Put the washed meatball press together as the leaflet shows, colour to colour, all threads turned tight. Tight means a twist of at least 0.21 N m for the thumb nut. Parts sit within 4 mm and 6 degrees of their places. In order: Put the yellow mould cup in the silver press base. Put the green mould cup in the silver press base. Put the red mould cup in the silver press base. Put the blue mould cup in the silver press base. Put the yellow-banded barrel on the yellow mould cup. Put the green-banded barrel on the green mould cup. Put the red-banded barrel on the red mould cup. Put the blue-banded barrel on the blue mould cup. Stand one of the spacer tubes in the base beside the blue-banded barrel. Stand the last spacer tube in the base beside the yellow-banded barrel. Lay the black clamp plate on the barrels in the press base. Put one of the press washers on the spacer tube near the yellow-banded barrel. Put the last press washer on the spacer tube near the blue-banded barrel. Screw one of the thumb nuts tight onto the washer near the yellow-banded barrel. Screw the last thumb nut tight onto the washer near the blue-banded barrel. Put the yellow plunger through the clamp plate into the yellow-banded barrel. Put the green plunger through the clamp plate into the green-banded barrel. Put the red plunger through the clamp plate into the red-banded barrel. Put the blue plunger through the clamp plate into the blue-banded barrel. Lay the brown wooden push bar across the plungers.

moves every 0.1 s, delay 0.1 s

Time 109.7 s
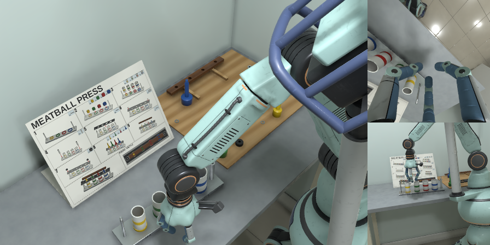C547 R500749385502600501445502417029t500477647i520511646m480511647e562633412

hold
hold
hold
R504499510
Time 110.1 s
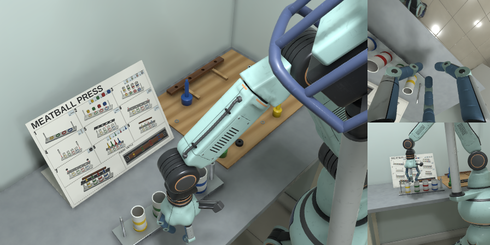C547 R499749385502600501445502417029t500477647i520511646m480511647e562633412

R507499521
R511498532
R515498540
R518498547
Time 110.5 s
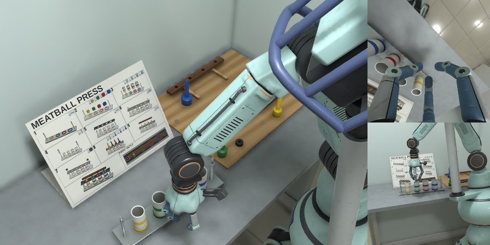C547 R503748396502600500445501417030t500477647i520511646m480511647e565631416

R519498551
R518497551
R518497552
R519498551501500500500
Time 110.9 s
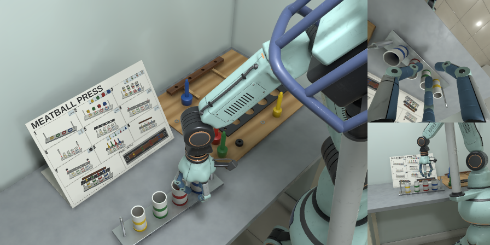C547 R512747420502600500445501417030t500477647i520511646m480511647e576627423

R519498551
R518497552
R519498552501501500500
R519499551
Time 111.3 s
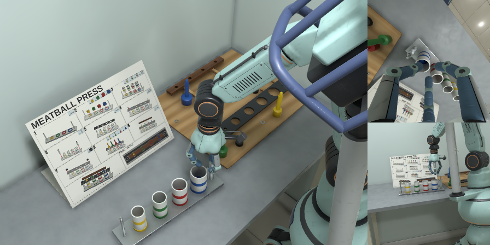C547 R520746442501600500444500417030t500477647i520511646m480511647e583625426

R519499552
R518499552
R518500552
R518501553
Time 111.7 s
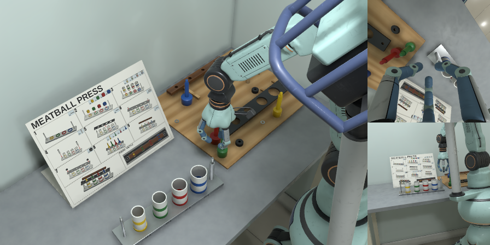C547 R528746465501600500444500417030t500477647i520511646m480511647e583626430

R518502552501500500500
R519502552
R518502551
R518503552
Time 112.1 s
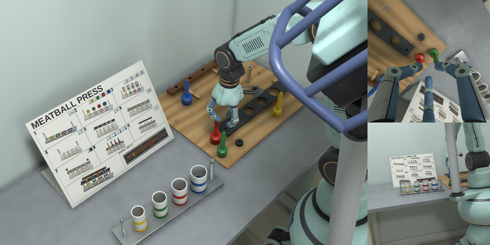C547 R535746484500600499444500417030t500477647i520511646m480511647e581627435

R518503552
R518504552
R519504553
R518505552
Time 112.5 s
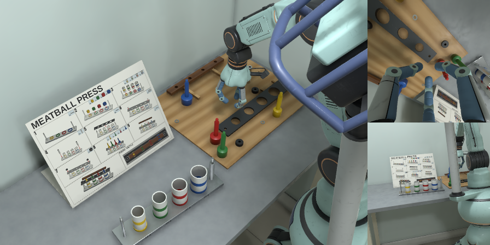C547 R543748506501600499444500417030t500477647i520511646m480511647e578631446

R518506552501501500500
R518506552
R519506552501500500500
R518506551
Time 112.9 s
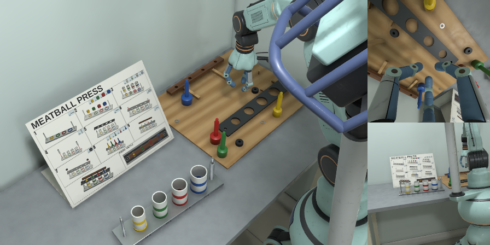C547 R552750531500600499443500418030t500477647i520511646m480511647e577640463

R518506552
R518506552
R518506550
R517506546
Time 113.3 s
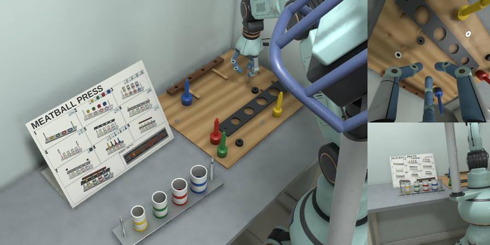C547 R560753554501600499444500417030t500477647i520511646m480511647e579652478

R514505540
R510504529
R507503520
R503501510
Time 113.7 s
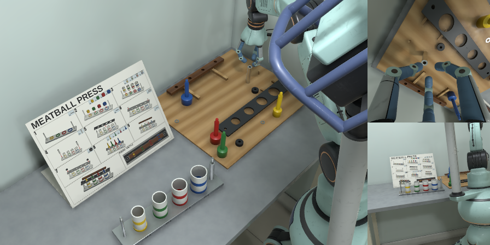C547 R565755567501600499443500418030t500477647i520511646m480511647e581662488

R501500503
hold
hold
hold
R499508500
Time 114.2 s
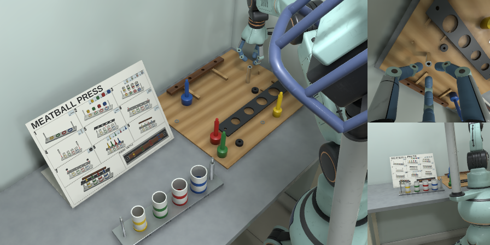C547 R565755568501600500443500418030t500477647i520511646m480511647e581662488

R499517501
R499521501
R500519500
R500516500
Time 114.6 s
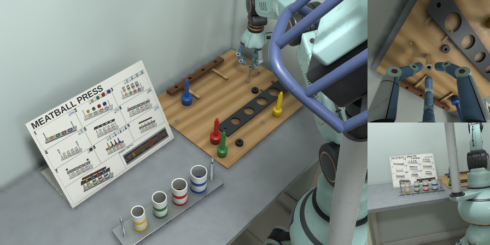C547 R565761568501600500443500418030t500477647i520511646m480511647e581665490

R500511500
R500506500
hold
hold
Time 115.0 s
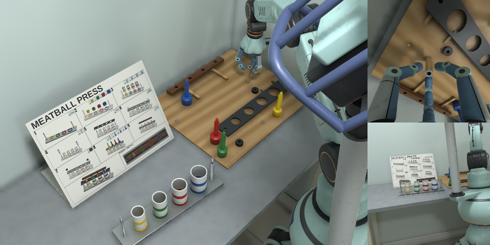C547 R565766568501600500443500418030t500477647i520511646m480511647e581666491

hold
Rt500505500i492495500m504498500
hold
Rt500505500i496498500m504498500
Rt500505500i497498500m504498500
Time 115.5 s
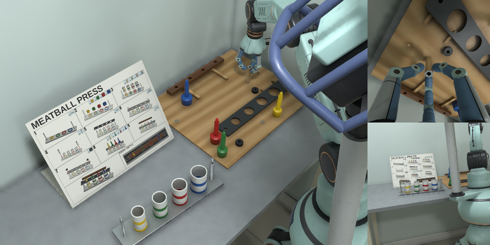C547 R565765568501600500443500418019t500482647i514508646m484509647e581666491

Rt500504500i498499500m504498500
Rt500502499i497499499m503498499
Rt500507496i489494494m510494494
Rt500513493i483490489m517490489
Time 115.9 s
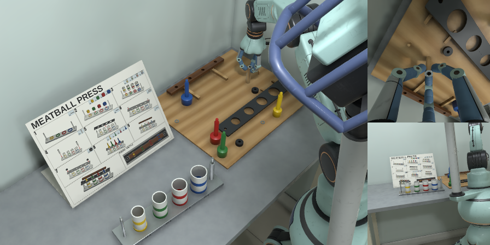C547 R565765568501600500443500418014t500485646i512507646m486508646e581666491

R500495500
R500485500t500513493i483490489m517491490
R497475496500501501500t500514493i482490489m517491490
R492470487i481490488
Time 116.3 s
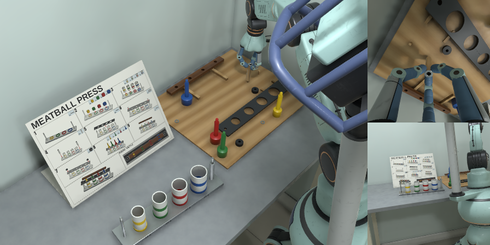C547 R565760568500600500443500418012t500486645i512506646m487507645e581663489

R484473475500503500500i481489488m518491490
R476483465500505499500
R473491458499505500500
R471493455499505500500
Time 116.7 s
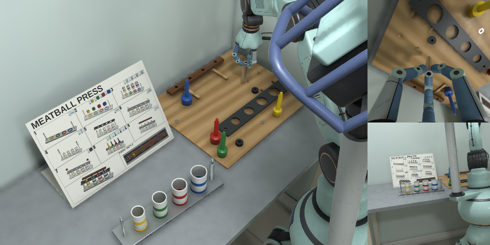C547 R556752554500600501438500421011t500487646i512506646m487507645e577652477

R471493455499506500500
R471492455499507500500t500513493i482490489m517492490
R471492456499507500500
R471493455499507500500
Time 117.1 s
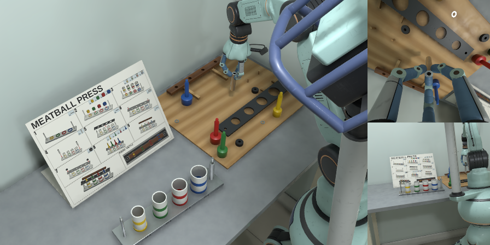C547 R543748534500600500431500428012t500487645i512506646m488507645e574643464

R471493456499507500500
R472492456499508500500
R471492456499508500500t500512494i483490489m516492491
R471492456499508500500
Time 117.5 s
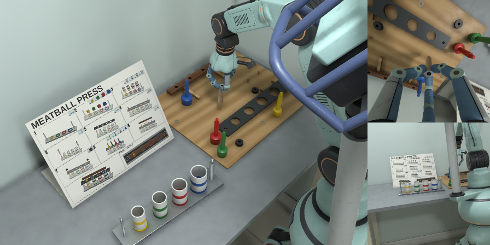C547 R531745514501600500423501436012t500487645i512506646m488507645e572637453

R472493456499508501500
R471493456499508501500
R471492455499509500500
R472493456499509500500
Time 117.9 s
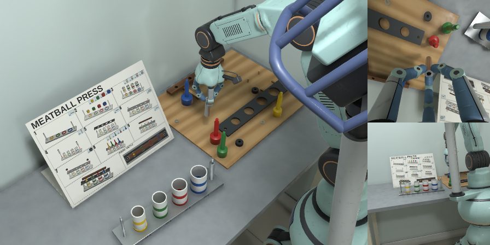C547 R520742498500600500416500445012t500487646i512506646m488507646e572634446

R472493456499508500500
R471492456499508500500
R471492456499509500500
R470493455499509501500
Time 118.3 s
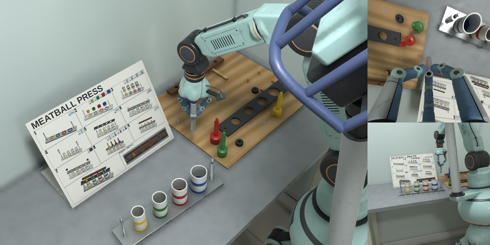C547 R507739478501600500410501457012t500487646i512506646m488507646e570632439

R471493456500508501500
R472493456499508500500
R472493456499508500500
R471493456499508500500
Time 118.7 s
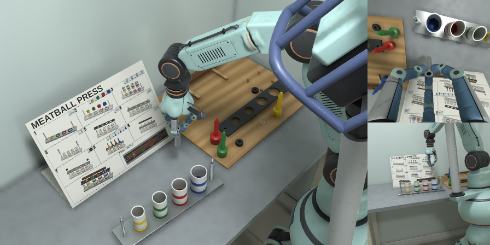C547 R495736459501600500405501469012t500487646i512506646m488507646e568632433

R471492456499508501500
R472492456499508501500
R471493455499507500500
R471493455499507500500
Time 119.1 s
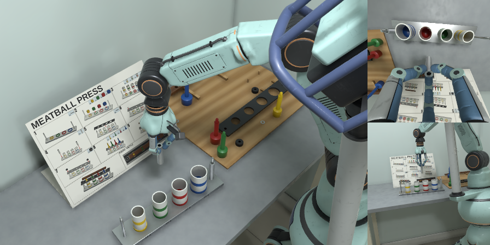C547 R482732439500600500402500480012t500487646i512506646m488507646e562634429

R472493457499507500500
R471493456500507500500
R471493456500506501500
R471493455499505501500
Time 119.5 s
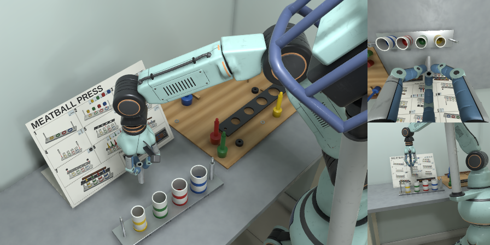C547 R468729417500600501400500492012t500487646i512506646m488507646e551640421

R474494459499505500500
R477497464499504500500
R482503473500503501500
R491510486
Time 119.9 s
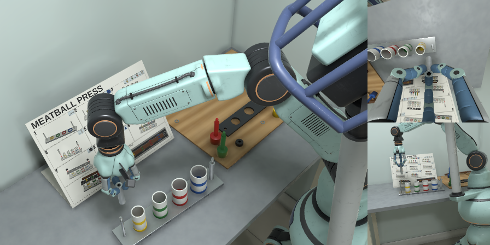C547 R459728403501600500400501497012t500487646i512506646m488507646e544645415

R497511495
R499506500499500500500
hold
R500500500
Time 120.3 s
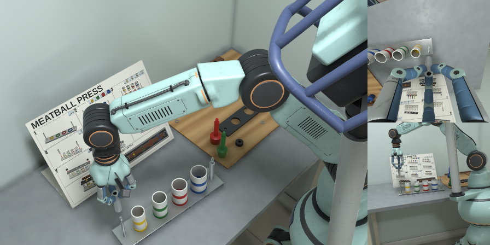C547 R457731401500600500400500498012t500487646i512506646m488507646e541648414

hold
hold
hold
R501504500
R501509499
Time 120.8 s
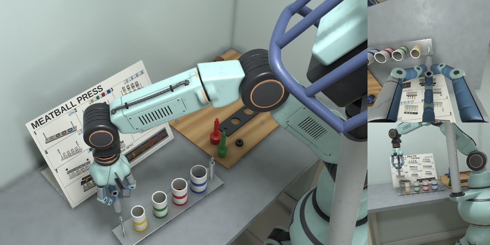C547 R457731400500600500400500498012t500487646i512506646m488507646e541648414

R501513499499500500500
R501515498
R501513499
R501509499
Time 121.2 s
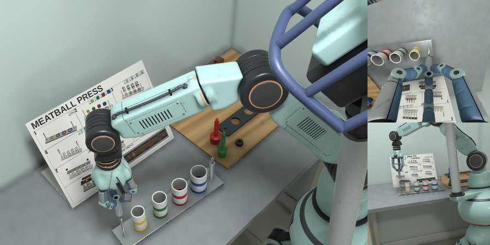C547 R458737400500600499400500498012t500487646i512506646m488507646e540649414

R500506500
Rt501512494i483489489m515492491
R500502500
R501501499
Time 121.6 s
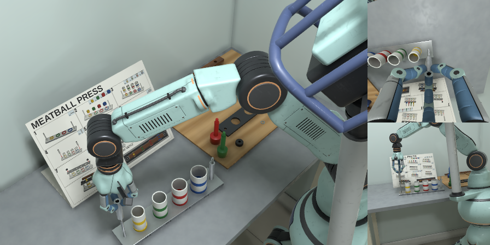C547 R458739400500600499400500498012t500486646i512506646m488507645e539649414

R501501499
R500501501
hold
R499501499t501512494
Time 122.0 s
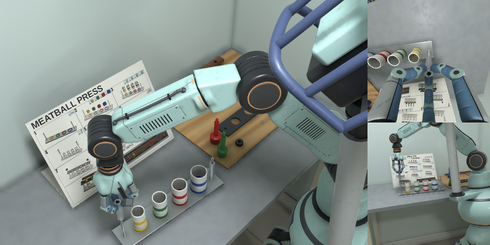C547 R458740400500600499400500498012t500486646i512506646m488507645e539649414

R500501499t501512494
Rt501512494
Rt501512494
R500500500
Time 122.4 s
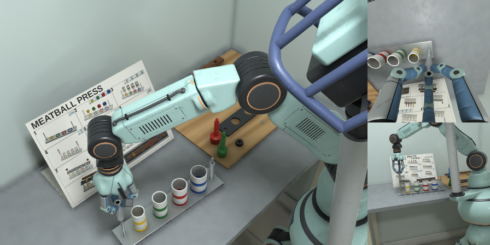C547 R458740400500600499400500498012t500486646i512506646m488507645e539649414

hold
hold
R500506500
R500512500
R500518500
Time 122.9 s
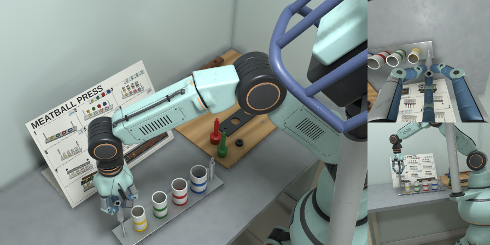C547 R458742400500600499400500498012t500486646i512506646m488507645e539649414

R500522500
R500526500
R500528500
R500528500
